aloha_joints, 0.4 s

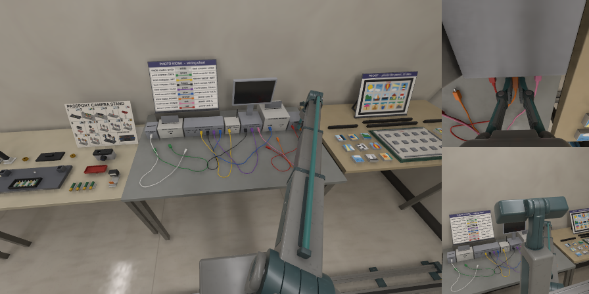R joints 29 88 230 240 1 -87 -29, 868 -457 905, 4 0 -100, 0 -100 0, 11. Torso joints 669. Base. Camera 34 162 1659, 68 -7 -73, -10 -100 0
[0.514, 1.542, 0.230, 0.240, 0.017, -1.510, -0.510, 0.12, 0.669, 0.000, 0.000, 0.000]

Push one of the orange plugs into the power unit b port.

[0.507, 1.542, 0.236, 0.246, 0.016, -1.510, -0.504, 0.00, 0.669, 0.000, 0.000, 0.000]
